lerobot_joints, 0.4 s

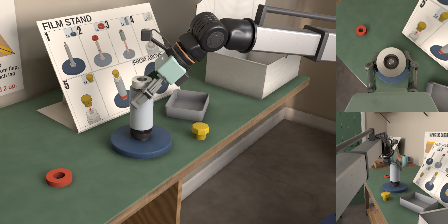R joints 29 99 185 188 -16 -57 -157, 880 -516 128, 48 -53 -70, -74 -67 0, 55. Torso joints 567. Camera 1571 82 522, -73 -53 -43, -60 80 4
{"j1.pos": 28.8, "j2.pos": 99.1, "j3.pos": 184.6, "j4.pos": 188.1, "j5.pos": -16.1, "j6.pos": -56.6, "j7.pos": -157.2, "grip.pos": 57, "t1.pos": 566.7}

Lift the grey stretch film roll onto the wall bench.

{"j1.pos": 28.8, "j2.pos": 105.2, "j3.pos": 194.6, "j4.pos": 198.0, "j5.pos": -15.1, "j6.pos": -62.5, "j7.pos": -159.2, "grip.pos": 47, "t1.pos": 567.0}
